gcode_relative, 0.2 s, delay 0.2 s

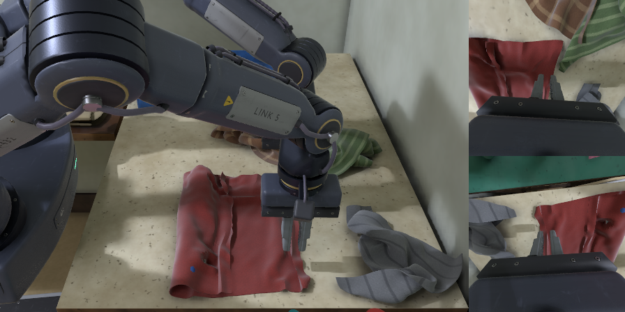R 552 -193 56, -1 0 -100, -99 12 1, 13. L 580 -27 57, 0 0 -100, 99 -12 0, 13. Base. Camera 398 -712 611, 9 80 -59, 99 -11 0

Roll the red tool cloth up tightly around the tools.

T1 G91 G1 X0.0 Y0.2 Z-6.3 A0.0 B0.0 C0.0 S26.0
T2 G91 G1 X-0.9 Y0.5 Z-6.2 A0.0 B0.0 C0.0 S25.8
